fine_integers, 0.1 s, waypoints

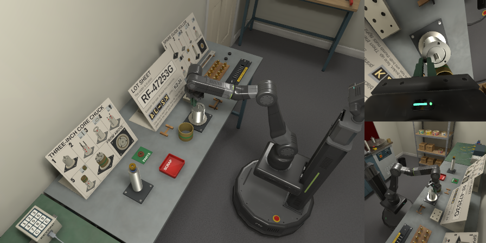R 608 156 130, -1 0 -100, -95 30 1, 9. Base. Camera 86 1146 1293, 33 -55 -76, -86 -52 0
60764,15592,12967,18521,-25314,-64,884,0,0,0

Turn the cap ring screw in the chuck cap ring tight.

60744,15619,13055,10168,-29672,-16,1884,-1,-34,1
